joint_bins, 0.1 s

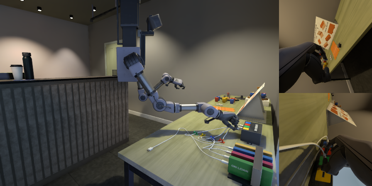R joints 28 0 64 2 -26 -60, 722 -308 860, 60 -50 -62, 71 69 14, 4, tips 15 33 109, 22 58 109, 5 45 62, -12 43 56, -28 40 50. L joints 5 10 130 0 -74 -37, 513 349 1030, 47 50 -73, -84 51 -18, 15, tips 15 -26 108, 23 -67 109, 5 -44 74, -11 -40 66, -27 -38 60. Torso joints 470. Base. Camera 131 -1193 1239, -5 99 -16, 100 5 0

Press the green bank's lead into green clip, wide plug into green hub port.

129 128 128 127 124 128 0 128 128 128 128 128 128 128 128 128 128 128 128 128 128 128 128 128 128 128 128 128 39 128 128 128 128 128 128 128 128 128 128 128 128 128 128 128 128 128 128 128
